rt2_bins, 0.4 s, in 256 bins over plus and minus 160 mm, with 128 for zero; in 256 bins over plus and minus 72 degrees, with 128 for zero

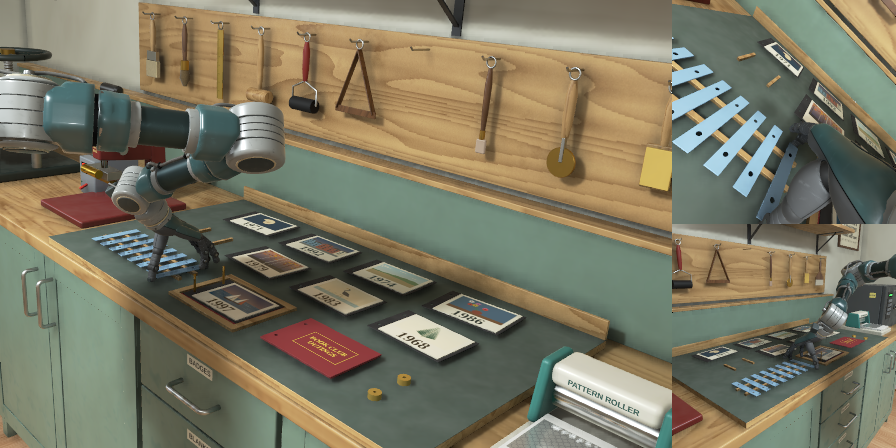R 417 -333 34, 1 -2 -100, 71 -70 2, 96, tips 16 -17 121, 24 126 114, 4 111 127, -15 127 113, -28 76 109. Base. Camera -1007 -529 612, 95 -9 -31, -7 -100 6

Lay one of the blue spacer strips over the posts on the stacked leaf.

0 122 122 160 128 128 128 0 125 128 128 128 127 129 128 127 128 128 128 128 128 128 128 128 128 128
